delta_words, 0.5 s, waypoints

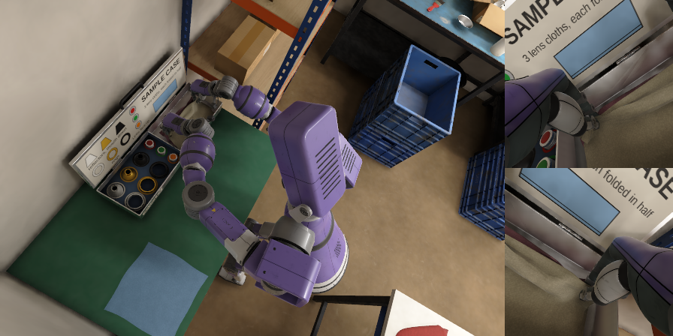R 31 1123 787, -5 100 8, -86 -8 51, 0, tips 15 38 125, 16 53 126, 6 45 63, -10 43 56. L -60 1122 628, -18 98 11, 84 21 -49, 0, tips 18 -41 124, 22 -54 127, 5 -49 124, -13 -47 121. Base. Camera 1175, 23 89 39, 97 -25 0

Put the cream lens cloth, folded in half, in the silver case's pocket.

R left 7 down 10 away 3 tipnear 1 tipright 2t505531485i506469484m500500500r499500500 L left 8 down 10 away 4 tipaway 0t504457473i496530484m500511494
